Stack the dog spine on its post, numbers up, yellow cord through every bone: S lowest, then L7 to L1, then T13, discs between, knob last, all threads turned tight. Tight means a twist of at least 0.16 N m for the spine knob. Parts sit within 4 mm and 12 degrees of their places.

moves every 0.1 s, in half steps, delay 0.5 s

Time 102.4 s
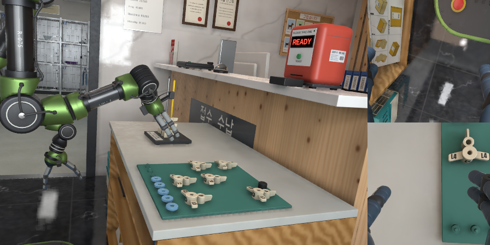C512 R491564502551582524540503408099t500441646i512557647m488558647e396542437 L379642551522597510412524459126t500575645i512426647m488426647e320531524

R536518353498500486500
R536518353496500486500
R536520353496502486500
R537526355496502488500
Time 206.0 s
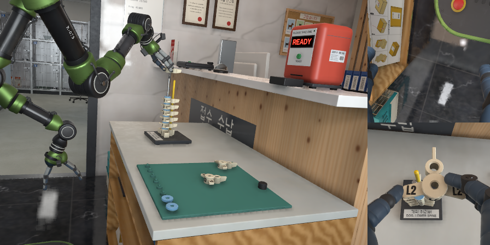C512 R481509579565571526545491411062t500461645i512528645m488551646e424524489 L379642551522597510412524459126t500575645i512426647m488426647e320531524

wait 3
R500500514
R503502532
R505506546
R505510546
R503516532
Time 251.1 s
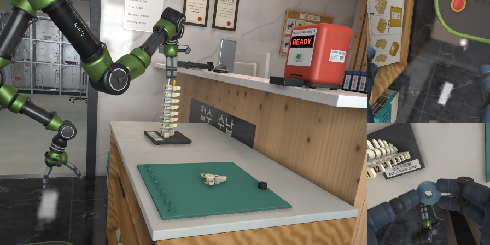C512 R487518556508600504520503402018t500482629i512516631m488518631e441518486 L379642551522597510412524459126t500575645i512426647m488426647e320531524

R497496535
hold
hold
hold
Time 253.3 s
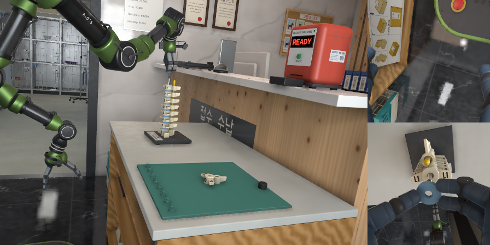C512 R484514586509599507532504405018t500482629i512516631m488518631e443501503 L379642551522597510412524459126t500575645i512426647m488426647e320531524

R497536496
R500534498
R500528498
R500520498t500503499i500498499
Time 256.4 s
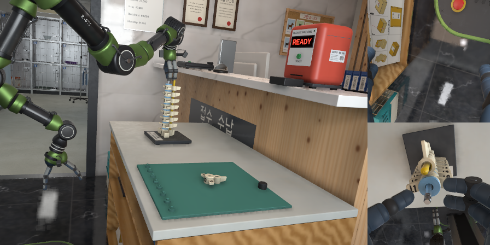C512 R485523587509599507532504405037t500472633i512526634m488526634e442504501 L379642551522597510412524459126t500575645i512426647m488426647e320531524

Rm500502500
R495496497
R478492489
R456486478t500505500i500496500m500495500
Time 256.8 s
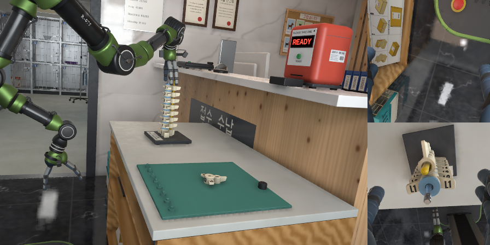C512 R485523587509599507532504405123t500430646i512571647m488571647e442504501 L379642551522597510412524459126t500575645i512426647m488426647e320531524

R438486453499498496500t500512500i500488500m500488500
R434492425501498492500t500512500i500488500m500488500
R463512401502498488500t500511500i500489500m500489500
R501534385504498483500t500511500i500489500m500489500
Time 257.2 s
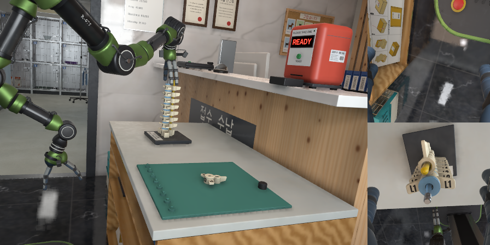C512 R485523587509599507532504405126t500425645i512574646m488574647e442504501 L379642551522597510412524459126t500575645i512426647m488426647e320531524

R532550378503498479500t500511500i500489500m500489500
R548558375503496477500t500507500i500495500m500495500
R552560375503496477500t500508500i500494500m500495500
R552560375503496477500t500502500i500497500m500498500
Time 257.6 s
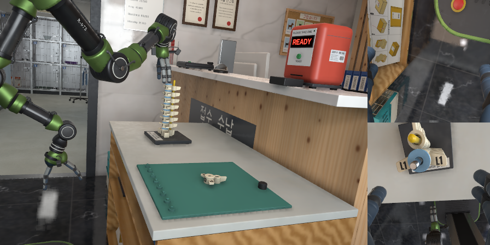C512 R476521579511599507533503406109t500437646i512562647m488562647e437511498 L379642551522597510412524458126t500575645i512426647m488426647e320531524

R552560375503498477500t500506500i500495500m500495500
R552560375503498477500t500518499i500486500m500486500
R552560375503498477500t500503500i500498500m500498500
R552560377503496477500t500496500i500502500
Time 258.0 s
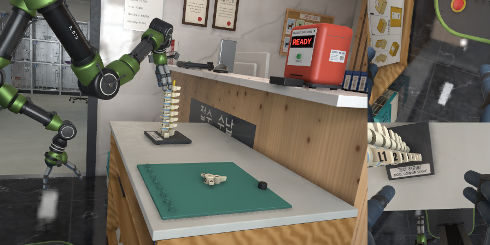C512 R481529560522597510535502406088t500447646i512552647m488553647e433523484 L379642551522597510412524459126t500575645i512426647m488426647e320531524

R552560377505496477500
R552562377505496477500
R552562377505498477500
R552562377503498477500
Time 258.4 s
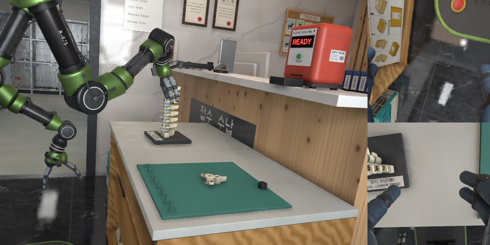C512 R490538541534593513537499407068t500459646i512544647m488544647e428533468 L379642551522597510412524459126t500575645i512426647m488426647e320531524

R550560377503498477500
R550560377503498477500
R552560377505498477500
R552560377505498477500
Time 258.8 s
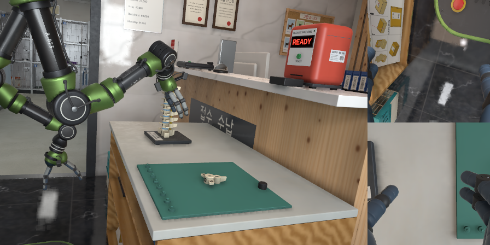C512 R499548521544588516539497408080t500451646i512548647m488548647e420539454 L379642551522597510412524459126t500575645i512426647m488426647e320531524

R552562377503498477500
R552560377503498479500
R552560379501498482500
R551556383502498486500
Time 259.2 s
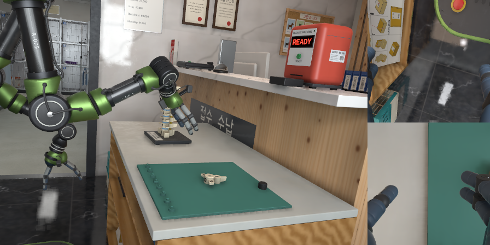C512 R508558502555582519539495408080t500451646i512548647m488548647e411541444 L379642551522597510412524459126t500575645i512426647m488426647e320531524

R543546400
R533534422
R523520450
R514512470
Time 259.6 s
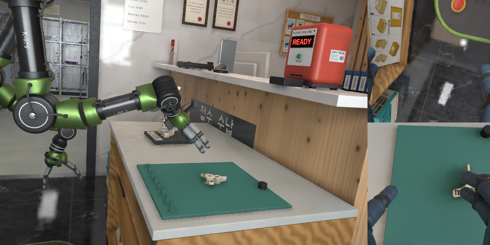C512 R517568482563574522540492409080t500451646i512548647m488548647e406542440 L379642551522597510412524459126t500575645i512426647m488426647e320531524

R506506485
hold
hold
hold
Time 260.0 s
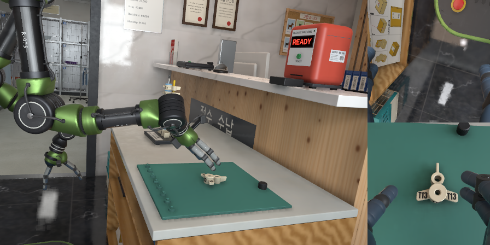C512 R524575467567571523541491409080t500451646i512548647m488548647e408542439 L379642551522597510412524459126t500575645i512426647m488426647e320531524

hold
hold
hold
R498498502
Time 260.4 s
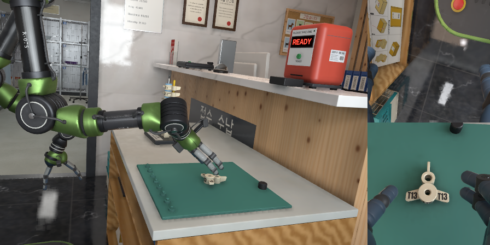C512 R526576464567571523540491409080t500451646i512548647m488548647e409542439 L379642551522597511412524459126t500575645i512426647m488426647e320531524

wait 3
R498518502
R498538502
R498552502
R498550500
R498540500
R498528500
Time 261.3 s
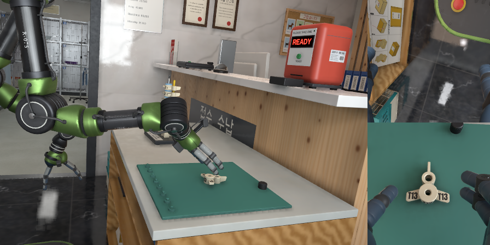C512 R526576464567571523540491409080t500451646i512548647m488548647e409542439 L379642551522597511412524459126t500575645i512426647m488426647e320531524

R498516500
hold
hold
Rt500503500i500497500m500497500
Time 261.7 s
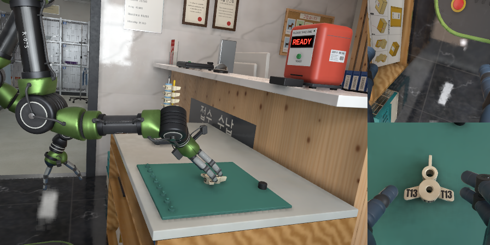C512 R526583465567571523541491409080t500451646i512548647m488548647e409542439 L379642551522597511412524459126t500575645i512426647m488426647e320531524

Rt500507500i500495500m500495500
R498500500t500502500i500497500m500498500
Rt500510499i500492499m500493499
Rt500502500i500497500m500497500
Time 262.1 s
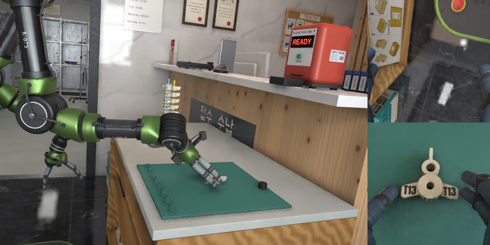C512 R525587465567571523540491409080t500451646i512548647m488548647e409542439 L379642551522597511412524459126t500575645i512426647m488426647e320531524

R496500503t500509499i500494500m500494500
R497498505t500516498i500489499m500486499
R497498505t500526494i500482497m500478497
R497498505t500526494i500482497m500475496
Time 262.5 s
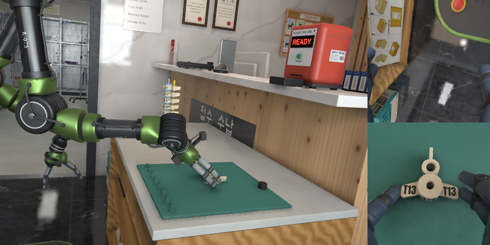C512 R525587465567571523540491409073t500455646i512545647m488545647e409542439 L379642551522597511412524459126t500575645i512426647m488426647e320531524

R497500505m500472496
R497500507t500524495i500489498m500469496
R497500505t500520496i500493499m500472497
Rt500517497i500496499m500475497
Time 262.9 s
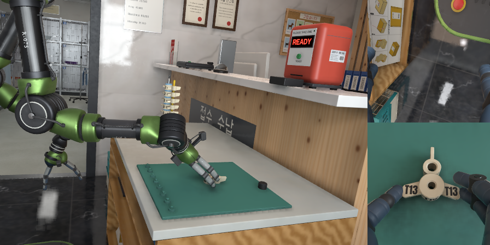C512 R525587465567571523540491409065t500459645i512539646m488545647e409542439 L379642551522597511412524459126t500575645i512426647m488426647e320531524

Rt500515498i500498500m500477498
Rt500517497i500496499m500470496
Rt500523495i500492498m500466494
Rt500525494i500490498m500465494
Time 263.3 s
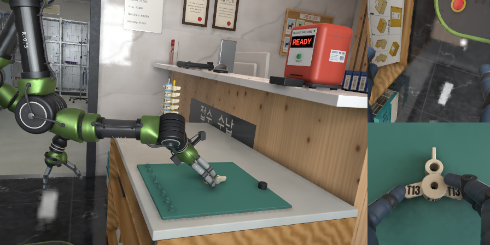C512 R525587466567571522540491409057t500463644i512527645m488547646e409542439 L379642551522597511412524459126t500575645i512426647m488426647e320531524

hold
Ri500491498
Ri500492498m500466494
hold
Rt500524495m500467495
hold
R498492500
R498478500
R497454505
R494426511
R487406532
R475400560
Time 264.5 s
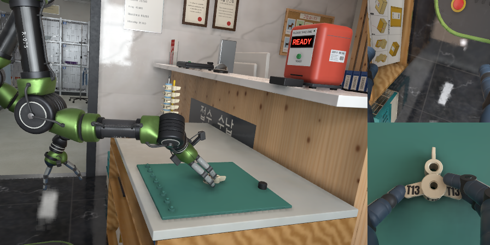C512 R525587466567571522540491409057t500463645i512526645m488547647e408542439 L379642551522597511412524459126t500575645i512426647m488426647e320531524

R467402586
R459408605500498500500
R456412612
R455416614502496500500t500523495i500493498
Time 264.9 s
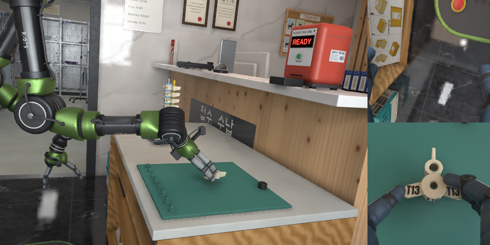C512 R524582467567571522540491409057t500463645i512526645m488547647e408542439 L379642551522597511412524459126t500575645i512426647m488426647e320531524

R455416614
R455416614502496498500
R455416616
R455416616
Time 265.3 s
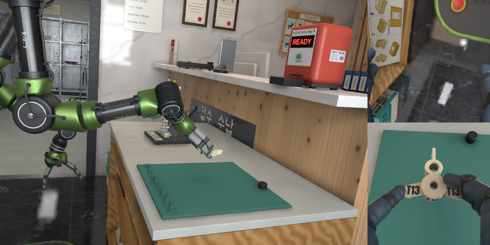C512 R520566478567571522540490409056t500463645i512526645m488547647e406542440 L379642551522597511412524459126t500575645i512426647m488426647e320531524

R453416616500496500500
R453416614
R453416614
R455416614
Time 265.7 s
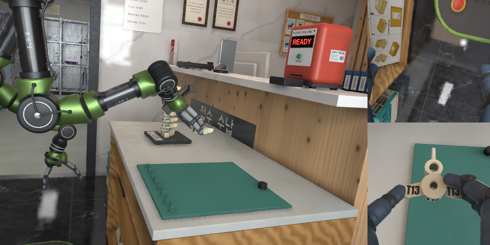C512 R513553497567571523542491410057t500463645i512526645m488547647e407542442 L379642551522597511412524459126t500575645i512426647m488426647e320531524

R455414614502498500500
R453414614502496500500
R453418616
R451422617
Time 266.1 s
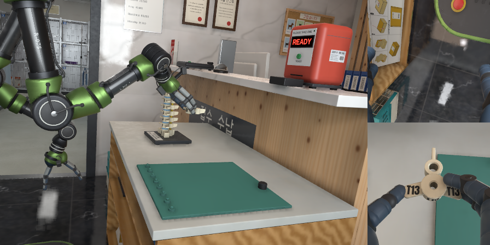C512 R506540515567571524543490410057t500463645i512526645m488547647e412541447 L379642551522597511412524459126t500575645i512426647m488426647e320531524

R452428621
R450436623500498500500
R449446627500496500500
R447458629
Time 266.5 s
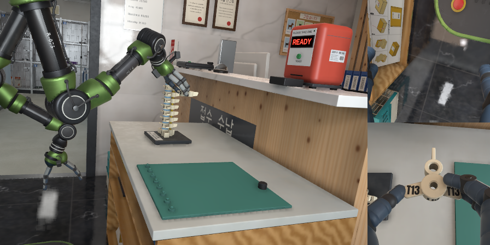C512 R499526534566571525544490411057t500463645i512526645m488547647e419538458 L379642551522597510412524459126t500575645i512426647m488426647e320531524

R451470619
R458482597502498500500
R470490569
R480496543
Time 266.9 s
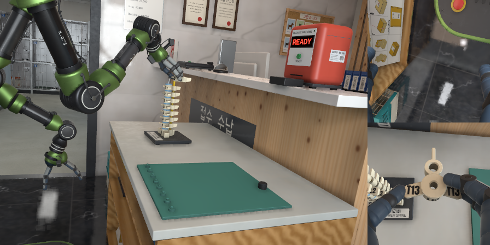C512 R491515553566571525545490411057t500463645i512526645m488547647e424532473 L379642551522597510412524459126t500575645i512426647m488426647e320531524

R487496522
R493498509
hold
hold
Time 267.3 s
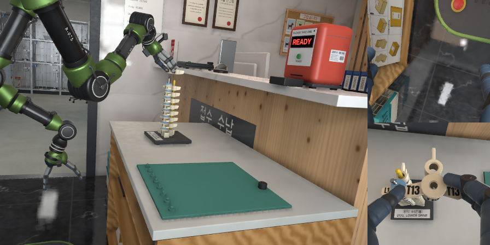C512 R484510573566571526546490412057t500463645i512526645m488547647e425525486 L379642551522597510412524459126t500575645i512426647m488426647e320531524

hold
hold
hold
hold
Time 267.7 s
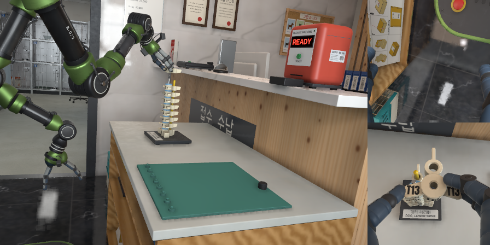C512 R481509579566571527546490412057t500463645i512526645m488547647e424524489 L379642551522597510412524459126t500575645i512426647m488426647e320531524

R499498494
R499498492
hold
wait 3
R500500516
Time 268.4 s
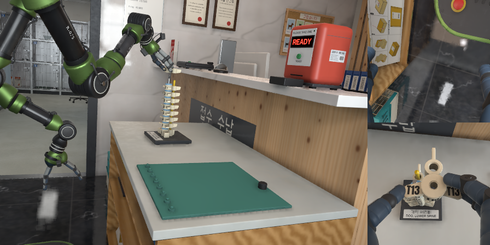C512 R481509579566571527546491412057t500463645i512526645m488547647e424524489 L379642551522597510412524458126t500575645i512426647m488426647e320531524

R503504534
R503508548
R503514546502500498500
R501518532
R500522516
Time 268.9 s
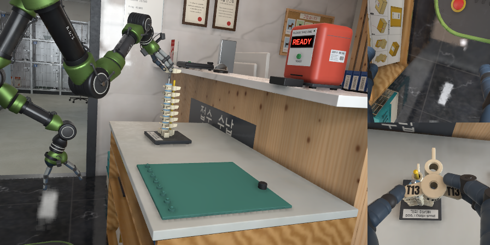C512 R481509579566571527546491412057t500463645i512526645m488547647e424524489 L379642551522597510412524459126t500575645i512426647m488426647e320531524

R501526504
R500532498
R499538496
R499538496
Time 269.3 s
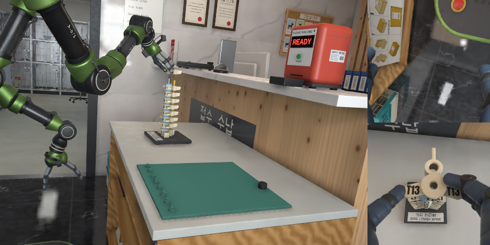C512 R482511586566570527546490412057t500463645i512526645m488547647e424522492 L379642551522597510412524458126t500575645i512426647m488426647e320531524

R497532496t500523496i500492498
R497524496t500517497i500494498m500475497
R499516496t500506500i500498500m500491500
R501506494t500499500i500501500m500501500
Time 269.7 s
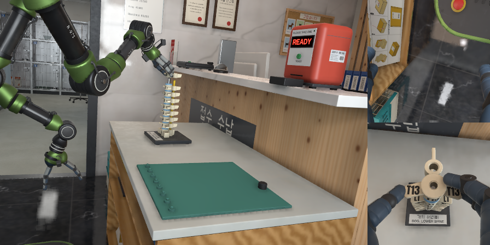C512 R482515587566570527546491412057t500463645i512526645m488547647e423522492 L379642551522597510412524459126t500575645i512426647m488426647e320531524

Rt500498500i500502500m500502500
R501498492t500500499i500501500m500501500
R501496492t500499500i500502500m500502500
R503496491t500496500i500506500m500504500
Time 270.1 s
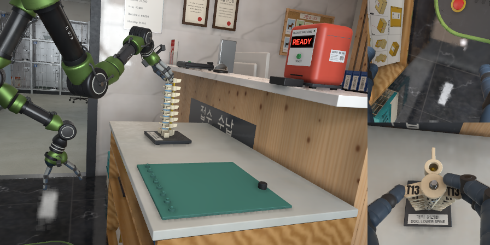C512 R482521587566570527546491412057t500462645i512526645m488546647e422524489 L379642551522597510412524458126t500575645i512426647m488426647e320531524

R503496491t500492500i500517501m500506500
Rt500495500i500514501m500501500
R499498494t500492500i500515501m500502500
Rt500497501m500499500
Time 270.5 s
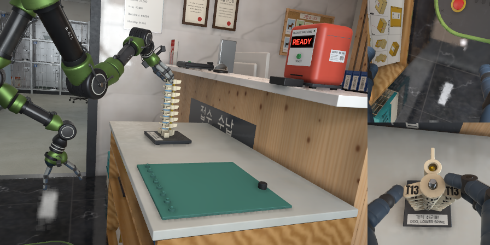C512 R483522587566570527546491412062t500459645i512527645m488548647e422525488 L379642551522597510412524458126t500575645i512426647m488426647e320531524

Rm500497500
Rm500496500
Rt500501500
hold
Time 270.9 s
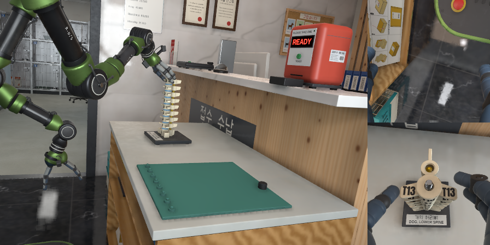C512 R483522586566570527546491412077t500453645i512541646m488552647e422525488 L379642551522597510412524459126t500575645i512426647m488426647e320531524

hold
Rt500499500i500502501m500501500
Rt500492501i500508502m500507501
Rt500486502i500517502m500516502
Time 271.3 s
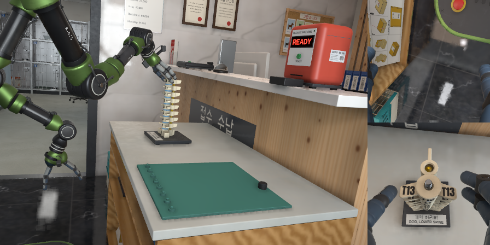C512 R483522586566570527546491412081t500450646i512547646m488549647e422525488 L379642551522597510412524459126t500575645i512426647m488426647e320531524

Rt500480501i500518501m500521501
Rt500482499i500518499m500514500
Rt500487498i500511498m500511498
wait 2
Ri500501500
R487494492
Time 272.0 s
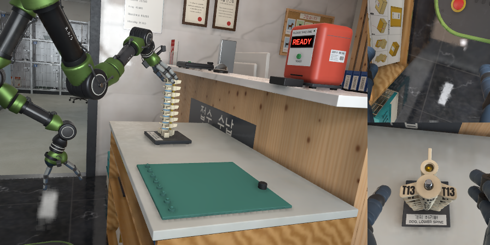C512 R483522586566570527546491412101t500441647i512559648m488559648e422525488 L379642551522597510412524459126t500575645i512426647m488426647e320531524

R465488483
R438482465500502500500t500509500i500491500m500492500
R417478444500506502500t500512500i500488500m500488500
R431488421505516507500t500512500i500489500m500489500
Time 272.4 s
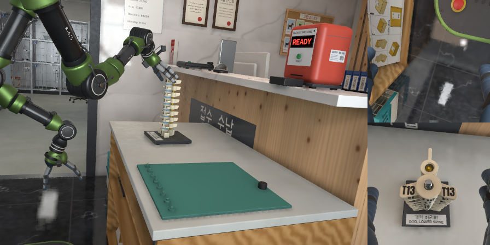C512 R483522586566570527546491412126t500425645i512573647m488574647e422525488 L379642551522597510412524459126t500575645i512426647m488426647e320531524

R479510402508528513500t500511499i500490499m500490499
R532532394511536519500t500511500i500489500m500489500
R571548392513542520500t500512500i500489500m500489500
R587554394514542522500t500512500i500488500m500488500
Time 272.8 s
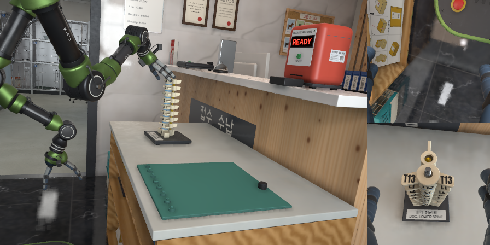C512 R477520583566570527546491412124t500429646i512569647m488570647e420526487 L379642551522597510412524458126t500575645i512426647m488426647e320531524

R593556395514542522500t500512497i500489497m500489498
R593554395513542520500t500512493i500489494m500489494
R593554395513544520500t500513487i500487487m500488488
R593556395513544520500t500512486i500488486m500487485
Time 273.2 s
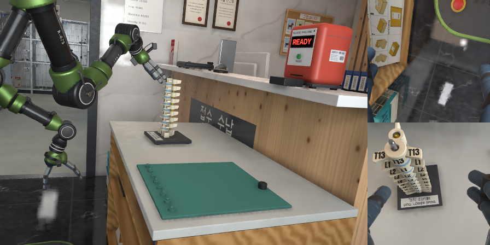C512 R473521570565573522536496407099t500442645i512557647m488558647e416532478 L379642551522597510412524459126t500575645i512426647m488426647e320531524

R594556397513544520500t500511490i500489489m500489489
R594556397513542520500t500510495i500490495m500489494
R595554396513542520500t500503498i500498499m500499499
R595554396513542520500t500503500i500497500m500497500
